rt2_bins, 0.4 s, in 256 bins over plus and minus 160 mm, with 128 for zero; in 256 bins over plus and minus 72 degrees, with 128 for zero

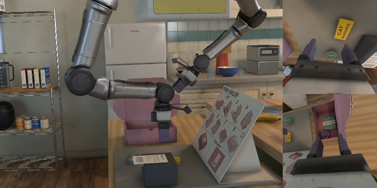R 388 -136 239, 13 69 -71, 98 -20 -2, 44. L 83 44 110, 2 -1 -100, -96 29 -2, 74. Base. Camera -1168 486 506, 95 -27 -17, -28 -96 -3

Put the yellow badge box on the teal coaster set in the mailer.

0 161 127 131 144 127 128 135 93 123 98 129 129 125 55 128 128 128
